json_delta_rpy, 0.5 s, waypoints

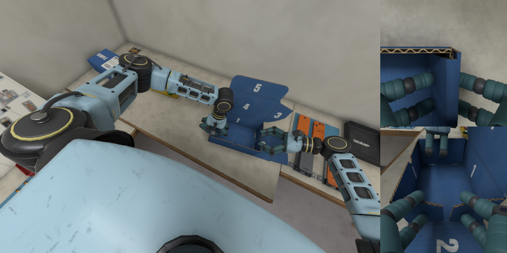R 449 -159 61, -11 88 -47, 99 12 1, 47, tips 19 -34 131, 19 29 130, -19 34 131, -19 -32 130. L 396 59 19, -12 -1 -99, -15 99 1, 21, tips 19 19 108, 19 -18 107, -19 -18 107, -19 18 107. Base. Head 29 63. Camera 108 29 601, 40 22 -89, 48 -88 0

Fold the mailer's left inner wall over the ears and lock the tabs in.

{"right": {"position": {"x": -0.3, "y": 0.8, "z": -2.5}, "rotation": {"roll": 0.0, "pitch": 0.1, "yaw": 0.0}, "grip": 0.48, "thumb": {"thumb_x": -0.6, "thumb_y": -1.0, "thumb_z": -0.8}, "index": {"index_x": 0.0, "index_y": 5.2, "index_z": 0.6}, "middle": {"middle_x": 0.0, "middle_y": 0.6, "middle_z": 0.1}, "ring": {"ring_x": 0.0, "ring_y": -2.7, "ring_z": 1.1}}, "left": {"position": {"x": -8.6, "y": 3.3, "z": -6.3}, "rotation": {"roll": -0.2, "pitch": 0.5, "yaw": 0.0}, "grip": 0.01, "thumb": {"thumb_x": 0.0, "thumb_y": -3.7, "thumb_z": -1.5}, "index": {"index_x": 0.0, "index_y": 6.8, "index_z": -2.5}, "middle": {"middle_x": 0.0, "middle_y": 7.1, "middle_z": -2.7}, "ring": {"ring_x": 0.0, "ring_y": -5.7, "ring_z": -2.2}}}
